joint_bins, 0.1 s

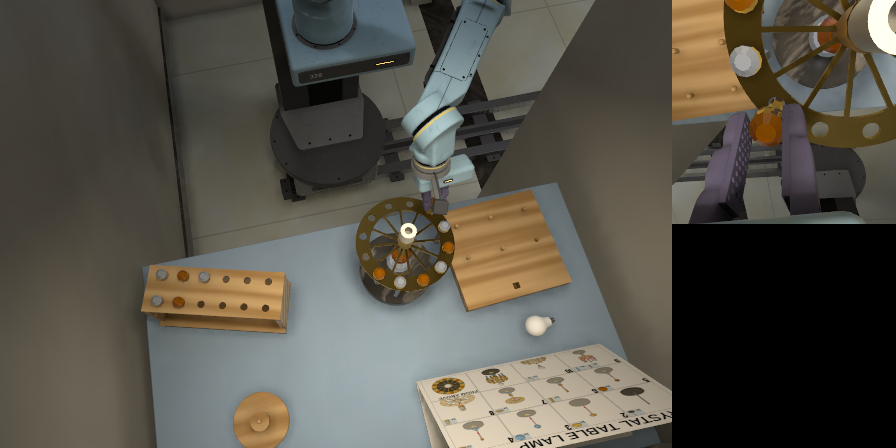R joints -52 59 -78 96 56 71 112, 654 91 1027, 38 2 -93, 8 -100 2, 21. Torso joints 547. Base. Camera 996 -148 1947, -35 6 -94, 21 98 -2

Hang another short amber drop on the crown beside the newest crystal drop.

129 131 131 130 134 125 126 1 128 128 128 128
